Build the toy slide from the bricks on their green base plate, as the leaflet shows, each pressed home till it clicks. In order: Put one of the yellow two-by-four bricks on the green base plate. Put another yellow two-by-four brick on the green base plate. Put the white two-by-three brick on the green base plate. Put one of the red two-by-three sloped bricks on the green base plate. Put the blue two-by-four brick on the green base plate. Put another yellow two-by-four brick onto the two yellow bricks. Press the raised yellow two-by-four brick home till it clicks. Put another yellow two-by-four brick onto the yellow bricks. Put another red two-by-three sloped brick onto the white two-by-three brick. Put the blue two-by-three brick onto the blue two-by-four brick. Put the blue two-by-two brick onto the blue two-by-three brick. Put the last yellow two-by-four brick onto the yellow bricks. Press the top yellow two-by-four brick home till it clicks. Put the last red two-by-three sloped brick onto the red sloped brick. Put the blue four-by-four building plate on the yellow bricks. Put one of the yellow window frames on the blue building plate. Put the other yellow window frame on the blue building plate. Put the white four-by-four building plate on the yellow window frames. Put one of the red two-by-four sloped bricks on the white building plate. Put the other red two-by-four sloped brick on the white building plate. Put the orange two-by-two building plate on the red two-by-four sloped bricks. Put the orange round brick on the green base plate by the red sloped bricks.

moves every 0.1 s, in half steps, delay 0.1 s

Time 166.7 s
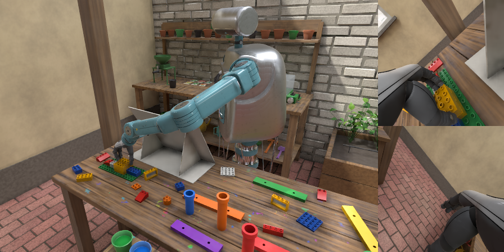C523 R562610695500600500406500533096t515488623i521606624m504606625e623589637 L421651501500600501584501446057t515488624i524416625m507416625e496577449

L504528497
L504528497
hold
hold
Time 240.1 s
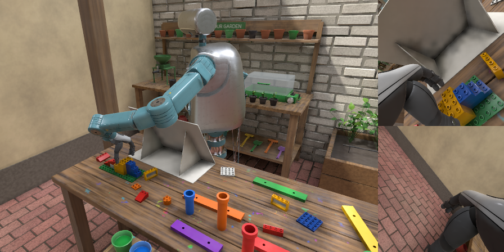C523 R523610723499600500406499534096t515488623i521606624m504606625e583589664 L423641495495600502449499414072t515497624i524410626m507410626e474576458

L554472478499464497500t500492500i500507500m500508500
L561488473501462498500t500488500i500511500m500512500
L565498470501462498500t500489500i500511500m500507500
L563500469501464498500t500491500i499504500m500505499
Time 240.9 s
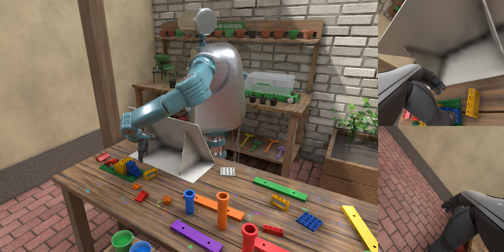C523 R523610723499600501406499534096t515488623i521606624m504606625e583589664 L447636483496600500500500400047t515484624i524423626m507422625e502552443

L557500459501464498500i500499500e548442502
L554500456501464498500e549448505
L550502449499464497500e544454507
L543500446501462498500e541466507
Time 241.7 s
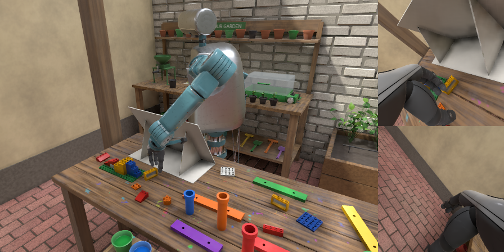C523 R523610723499600500406499534096t515488623i521606624m504606625e583589664 L464636461498600499551500414044t515483624i524424625m507424625e521536445

L450506452501464498500e498530495
L444514460501462498500e488532494
L448528469499462497500e479534494
L460542477498466499500e476532494
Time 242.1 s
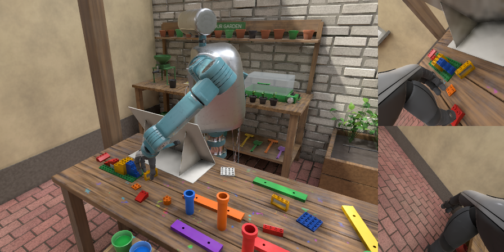C523 R523610723499600500406499534096t515488623i521606624m504606625e583589664 L454638451500600500573500431044t515483624i524424625m507423625e521542444

L477544488500476500500e478532495
L491538495500484500500e486524497
L498526499e494514499
L500514500
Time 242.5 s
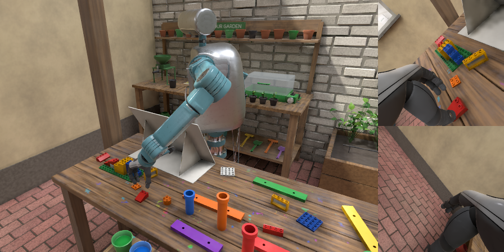C523 R523610723499600500406499534096t515488623i521606624m504606625e583589664 L450646449501600500583499444044t515483624i524424625m507423625e517548443

hold
hold
hold
L499518502500498500500
L499534502501498503500
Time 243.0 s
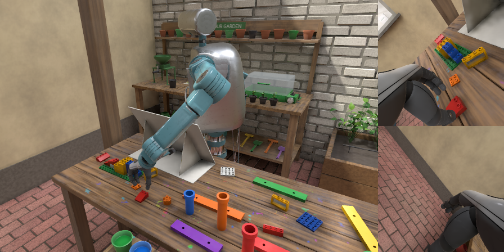C523 R523610723499600500406499534096t515488623i521606624m504606625e583589664 L450647449501600500583499444044t515483624i524424625m507423625e517549443

L498544499
L500542500
L500534500
L500524500
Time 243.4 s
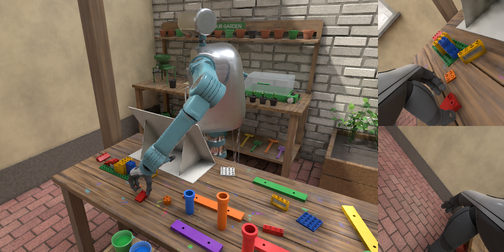C523 R523610723499600500406499534096t515488623i521606624m504606625e583589664 L449655449499600500583501445044t515483624i524424625m507423625e513553443

L500512500
hold
L500502500
Lt500497500i500503500m500503500
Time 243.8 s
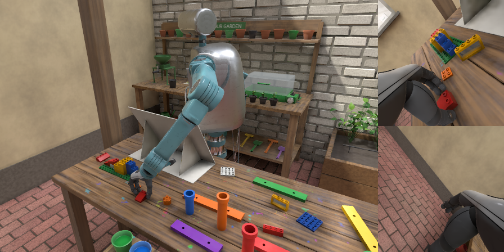C523 R523610723499600500406499534096t515488623i521606624m504606625e583589664 L449659449499600500583501445044t515483624i524424625m507423625e512556443

Lt500495500i500505500m500505500
Lt500495500i500505500m500505500
Lt500495500i500505500m500505500
Lt500496500i500505500m500505500
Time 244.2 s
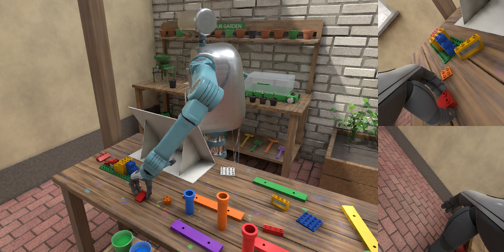C523 R523610723499600500406499534096t515488623i521606624m504606625e583589664 L449659449499600500583501445036t515479624i524428625m507428625e512556443

Lt500496500i500505500m500505500
Lt500499500i500505500m500505500
Lt500493498i500504499m500503499
Lt502477493i499510497m499509496
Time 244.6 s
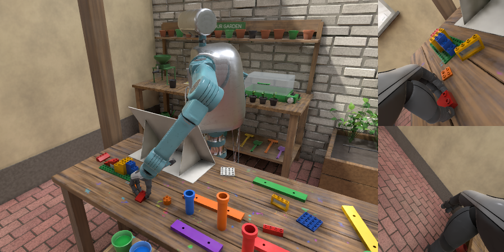C523 R523610723499600500406499534096t515488623i521606624m504606625e583589664 L449659449499600500583501445029t515477625i524433626m507433626e512556443

Lt504463486i498516494m499515493
L500496500t505461483i497518493m499517492
L499474502500508500500i497520493m499519492
L498450504500518500500
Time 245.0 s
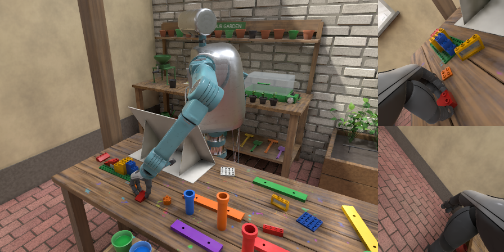C523 R523610723499600500406499534096t515488623i521606624m504606625e583589664 L449659449499600500583501445025t515474624i524434625m506433625e512556443

L493436510500528500500
L486436518501534498500
L481444529501538498500
L476452535500540500500
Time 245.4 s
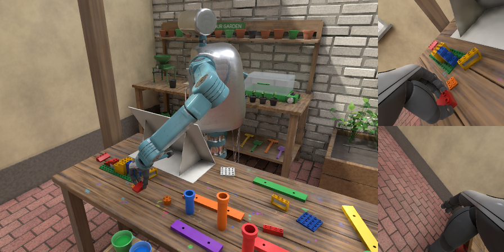C523 R523610723499600501406499534096t515488623i521606624m504606625e583589664 L448647451499600500572500430025t515473624i524433625m506433625e516552443

L469460543500540500500
L464468549500540500500
L461476554500540500500
L461482554500540500500
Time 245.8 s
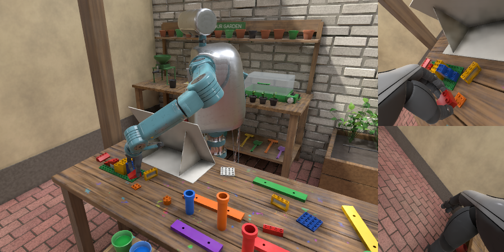C523 R523610723499600501406499534096t515488623i521606624m504606625e583589664 L442638460500600500549500413025t515473624i524433625m506433625e510553443

L461488554501538498500
L460492556503538499500
L459496558502538501500
L460498556500540500500
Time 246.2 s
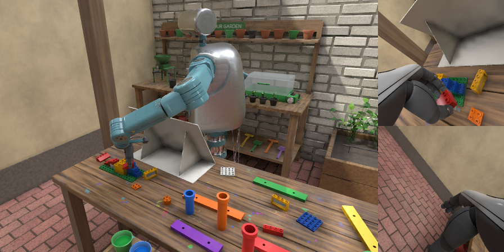C523 R523610723499600501406499534096t515488623i521606624m504606625e583589664 L434635471500600500522500402025t515473624i524433625m506433625e498555444

L460500556500540500500
L460500556500538500500e425506529
L460500556500538500500
L460500556499540502500
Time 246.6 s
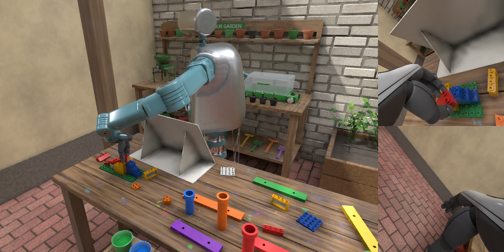C523 R523610723500600501406499534096t515488623i521606624m504606625e583589664 L425635483500600501494501400025t515473624i524433625m506433625e483558449

L462502557500540500500
L463506555500538500500
L463516551500538500500
L468530545500538500500
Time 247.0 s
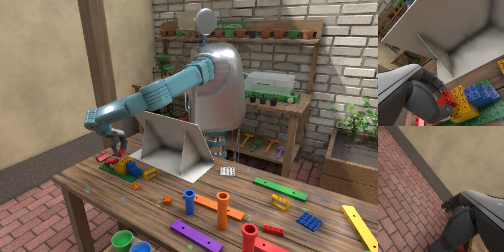C523 R523610723500600501406499534096t515488623i521606624m504606625e583589664 L417635495500600501465501406025t515473624i524433625m506433625e468560458

L481538529500528500500
L493538510500516500500
L500526500
L500514500499502502500
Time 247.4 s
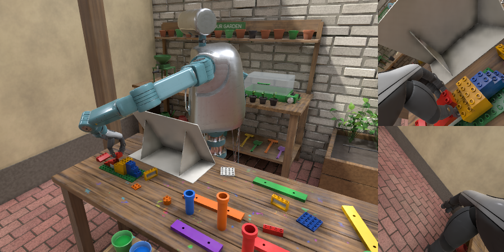C523 R523610723500600500406499534096t515488623i521606624m504606625e583589664 L412642501501600501447501415025t515473624i524433625m506433625e458565468

hold
L500502500t504463484
hold
hold
hold
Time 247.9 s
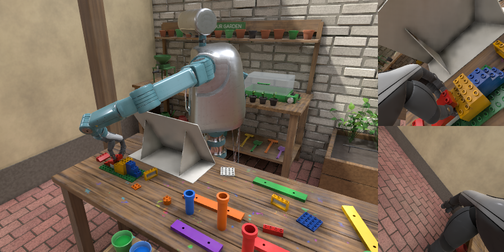C523 R523610723499600501406499534096t515488623i521606624m504606625e583589664 L412644501500600500446500416025t515473624i524433625m506433625e458566468

L501502498501502498500
L502504496504502497500
L501508498
L500510500
L499510502e495498506
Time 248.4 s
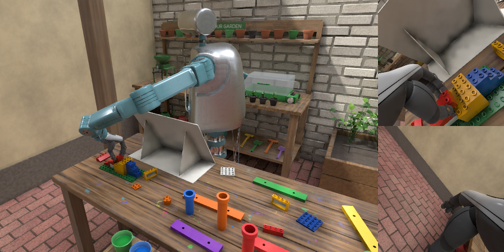C523 R523610723499600500406499534096t515488623i521606624m504606625e583589664 L413645501501600502446502416025t515473624i524433625m506433625e457567469

L500508500
L498504499
L500504500
L502502501
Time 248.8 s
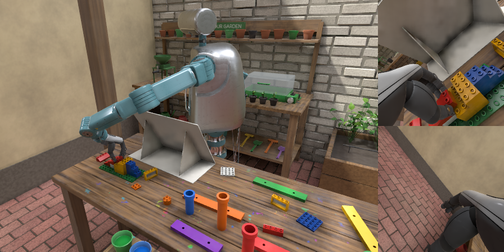C523 R523610723499600501406499534096t515488623i521606624m504606625e583589664 L413647501501600502446502416025t515473624i524433625m506433625e457567470

L503502499
L501502498
L499504497
L498508499
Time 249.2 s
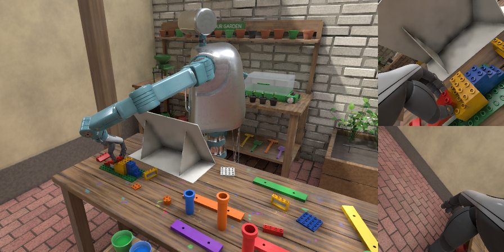C523 R523610723499600500406499534096t515488623i521606624m504606625e583589664 L413647501501600502445502416025t515473624i524433625m506433625e457567470

L498514499
L498520499
L498524499
L499522497
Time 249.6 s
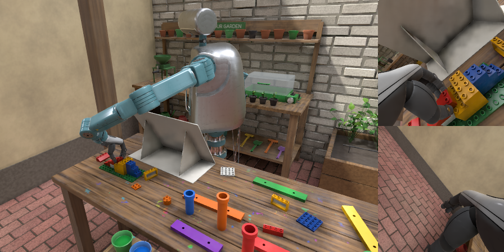C523 R523610724499600500406499534096t515488623i521606624m504606625e583589664 L413648501501600502446502416025t515473624i524433625m506433625e456568471

hold
hold
L499524497
L499526497
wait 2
L499522497
L499518497
L499514497
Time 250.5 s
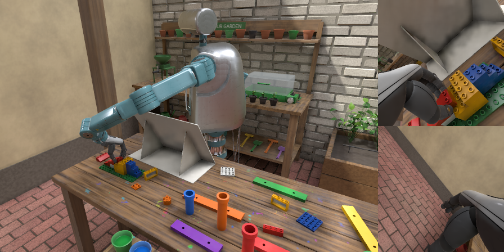C523 R523610724499600500406499534096t515488623i521606624m504606625e583589664 L413648501501600502445502416025t515473624i524433625m506433625e456569471

L499510497
L499506497
L499502497t503471489i498515495m499515494
Lt501490498i499505499m500505499
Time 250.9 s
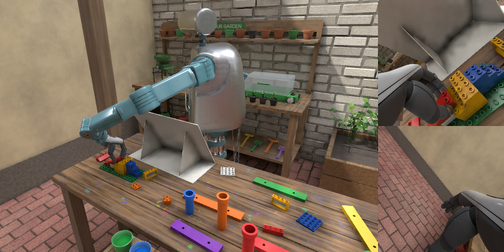C523 R523610724499600500406499534096t515488623i521606624m504606625e583589664 L413648501501600502445502416025t515473624i524433625m506433625e456568471

Lt500501500i500499500m500499500
Lt500501500i500499500
Lt500501500i500498500m500499500
Lt500502500i500498500m500498500
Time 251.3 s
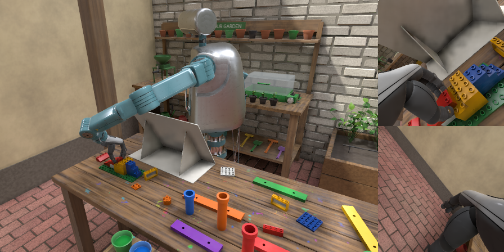C523 R523610723499600500406499534096t515488623i521606624m504606625e583589664 L413648501501600502445502416030t515475624i524431626m506431625e456568470

Lt500506500i500495500m500495500
Lt500507500i500494500m500493500
Lt500504500m500496500
Lt500501500i500496500m500500499
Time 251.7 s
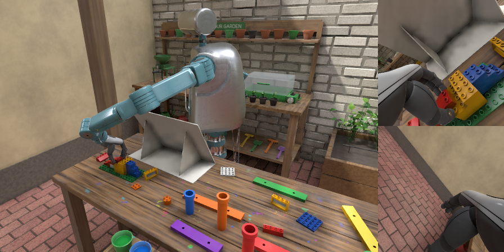C523 R523610723499600501406499534096t515488623i521606624m504606625e583589664 L413648500501600502445502416041t515481624i524426626m506425626e456568470

L499498502t500499500i500499500m500502500
L499490502i500502500
L500484500
L500486500
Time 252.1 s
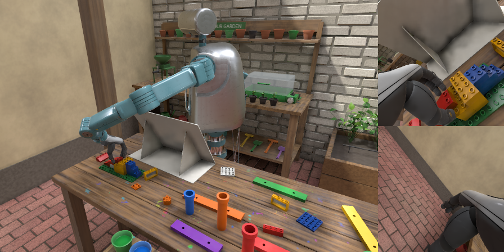C523 R523610723499600500406499534096t515488623i521606624m504606625e583589664 L413647501501600502446502416040t515481624i524425626m506426626e456568470

hold
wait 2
Lt500501500i500499500m500501499
Lt500507502i498491502m499509495
Lt500519501i496479501m499525477
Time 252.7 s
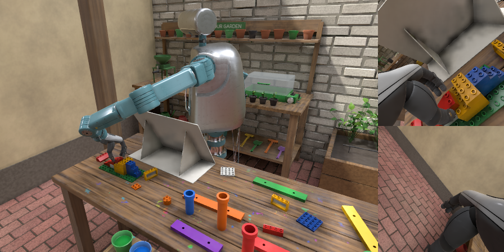C523 R523610723499600500406499534096t515488623i521606624m504606625e583589664 L413645501501600502445502416040t515481624i524426626m506427625e457567470

Lt500526499i495473498m500526462
Lt500524497i494479496m499517460
Lm501506474
Li497496499m501503491
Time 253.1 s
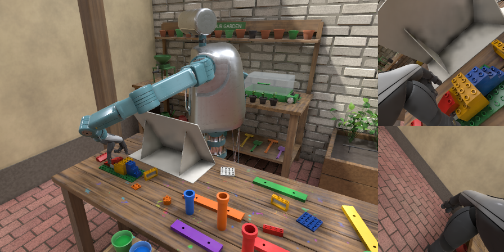C523 R523610723499600500406499534096t515488623i521606624m504606625e583589664 L413645501501600502445502416064t515505624i519399625m505455587e457567470

Lm501501495
Li499500500
hold
hold
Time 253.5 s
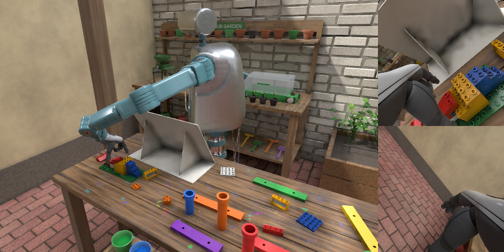C523 R523610723499600501406499534096t515488623i521606624m504606625e583589664 L413645501501600502445502416072t515512623i516394624m506457575e457567470

hold
R502502501498500499500 L501478498t501492502i500504501
L499454497497502501500t501486502i500509501
R503502499 L498432499t501485500i500511500e510460480
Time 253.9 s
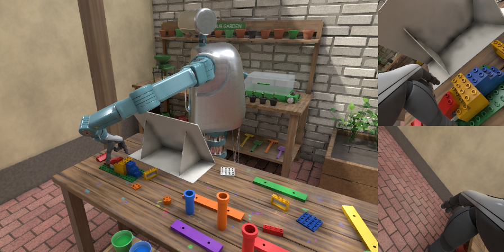C523 R523610723500600500406500534096t515488623i521606624m504606625e583589664 L413644501501600502446502416068t515511623i515398625m506457575e457566469

L500420500t500488495e510456480
R500500500 L502416501t500490489i500503498e512458481
L500418500t499495493i500506490
L499426502498498499500t500497494i500505492
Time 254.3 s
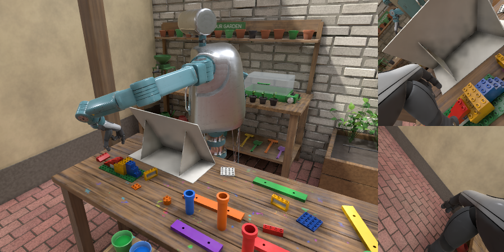C523 R523610723500600500406500534096t515488623i521606624m504606625e583589664 L412628500500600501445501417044t516492620i515410625m506457575e459558465

L499438502t500497495i500503492
L500464500500500500500t500498496i500502494
Lt499493498i500506499m500500499
L500500500t500500499i500501497
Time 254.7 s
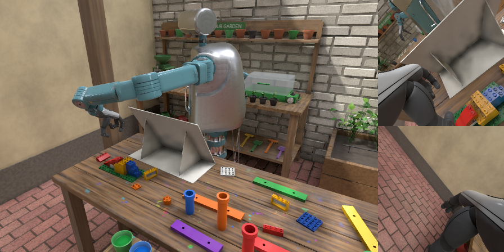C523 R523610723500600500406500534096t515488623i521606624m504606625e583589664 L412616501500600500445500416036t516488612i515417615m506457575e461553463

Lt500497499i500503500
Lt501493498i501507498m500500497
Lt500502500i500499498m500500501 B499501503
B496502510
